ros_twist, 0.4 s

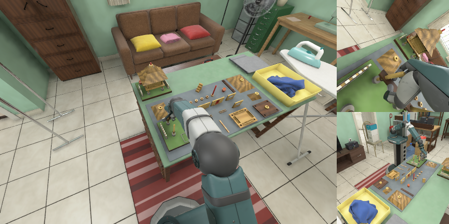R 131 676 94, 18 -15 -97, -16 97 -18, 7, tips 20 32 107, 18 62 108, 6 45 63. Base. Head 72 54. Camera -37 243 803, 18 55 -81, 95 -32 0

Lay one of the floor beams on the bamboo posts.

twist: {linear: {x: 0.000, y: 0.001, z: -0.023}, angular: {x: 0.00, y: 0.00, z: 0.00}}
gripper: {position: 0.000}
thumb: {thumb_x: 0.001, thumb_y: -0.018, thumb_z: 0.010}
index: {index_x: -0.002, index_y: 0.018, index_z: 0.009}
middle: {middle_x: 0.000, middle_y: 0.000, middle_z: 0.000}
cmd_vel: {linear: {x: 0.000, y: 0.000}, angular: {z: 0.000}}
head: {pan: 0.00, tilt: 0.00}
